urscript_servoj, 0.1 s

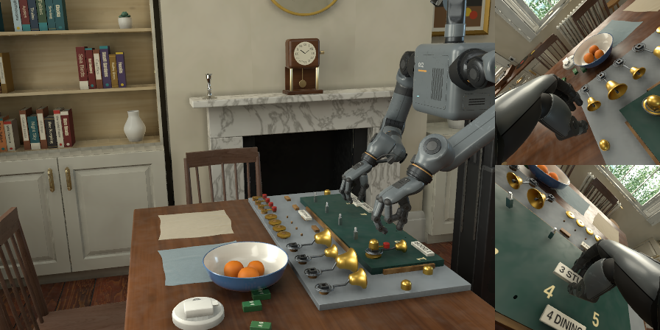R joints 3 30 -65 115 -20 -75 71, 382 -27 93, 0 0 -100, 100 4 0, 19, tips 17 29 123, 25 65 125, 6 64 124, -13 42 56. L joints -11 98 -30 111 39 -19 58, 477 476 184, 0 0 -100, -100 -3 0, 29, tips 16 -24 123, 26 -70 124, 6 -70 124, -13 -40 66. Torso joints 763. Base. Camera 1011 1602 654, -14 -96 -24, -99 15 -3
servoj([0.0590, 0.5259, -1.1424, 2.0127, -0.3470, -1.3125, 1.2474]) # right
rq_move(205) # right
set_thumb([0.017, 0.029, 0.123]) # right
set_index([0.025, 0.065, 0.125]) # right
set_middle([0.006, 0.064, 0.124]) # right
set_ring([-0.013, 0.042, 0.056]) # right
servoj([-0.1927, 1.7070, -0.5250, 1.9428, 0.6814, -0.3319, 1.0209]) # left
rq_move(177) # left
set_thumb([0.016, -0.024, 0.123]) # left
set_index([0.026, -0.070, 0.124]) # left
set_middle([0.006, -0.070, 0.124]) # left
set_ring([-0.013, -0.040, 0.066]) # left
set_torso([0.763])
set_base([0.000, 0.000, 0.0000])

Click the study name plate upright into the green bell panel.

servoj([0.0497, 0.4149, -1.2344, 1.9499, -0.4378, -1.3706, 1.2945]) # right
rq_move(245) # right
set_thumb([0.019, 0.044, 0.119]) # right
set_index([0.024, 0.056, 0.123]) # right
set_middle([0.006, 0.057, 0.122]) # right
rq_move(178) # left
set_index([0.025, -0.070, 0.124]) # left
set_base([0.000, 0.000, -0.0001])
